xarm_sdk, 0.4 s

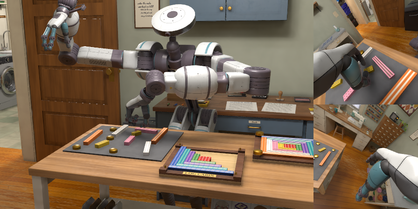R 632 -407 1258, 0 0 -100, 100 0 0, 119, tips 21 -14 152, 30 130 154, 6 130 155. L 669 59 907, -1 -3 -100, 17 99 -3, 12, tips 24 -35 133, 26 -81 135, 8 -54 93. Base. Camera 2043 883 1383, -86 -45 -23, -46 89 -1
right.set_servo_cartesian([631.9, -406.8, 1257.7, -179.9, -0.2, 90.1])
right.set_gripper_position(850)
right.move_thumb(21.3, -13.6, 151.9)
right.move_index(29.9, 129.6, 153.6)
right.move_middle(5.8, 130.3, 154.5)
left.set_servo_cartesian([668.6, 58.5, 907.0, -178.2, -0.2, 170.5])
left.set_gripper_position(86)
left.move_thumb(24.5, -35.3, 132.7)
left.move_index(26.3, -81.0, 135.2)
left.move_middle(8.5, -54.3, 92.6)
base.move(0.0, 0.0, 0.0)

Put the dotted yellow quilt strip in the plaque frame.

right.set_servo_cartesian([631.8, -406.2, 1258.2, -180.0, -0.2, 90.1])
right.move_thumb(21.2, -13.5, 151.9)
left.set_servo_cartesian([664.5, 50.1, 893.9, -177.8, 0.0, 170.2])
left.set_gripper_position(83)
left.move_thumb(24.4, -36.0, 133.4)
left.move_index(26.3, -81.1, 135.2)
left.move_middle(8.5, -54.3, 92.7)
